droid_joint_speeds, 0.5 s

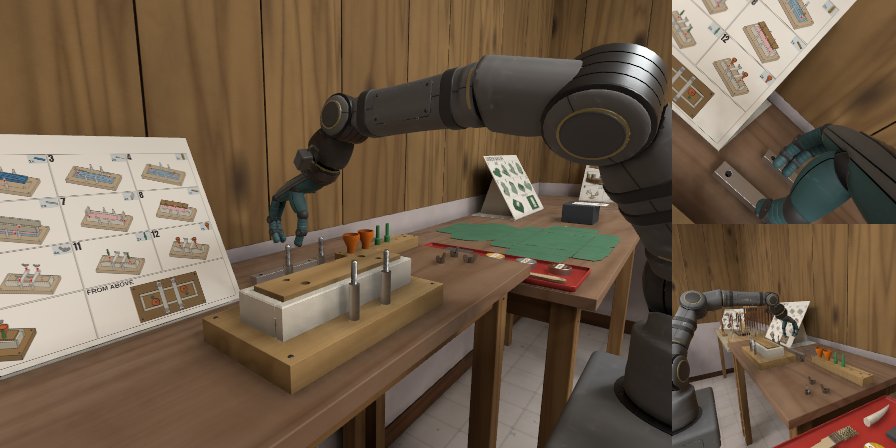R joints 113 -41 107 80 48 51 -5, 576 186 98, -1 10 -99, 100 0 -1, 33, tips 13 15 104, 20 61 105, 5 62 105. Torso joints 416. Base. Camera 90 598 238, 66 -72 -18, -74 -67 -1

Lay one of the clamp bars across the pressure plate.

[0.16, -0.04, 0.20, 0.15, 0.20, -0.21, -0.24, 0.60, 0.000, 0.000, 0.000, 0.000, 0.002, 0.000, 0.000, 0.002, 0.000, 0.000, 0.000, 0.000, 0.000]
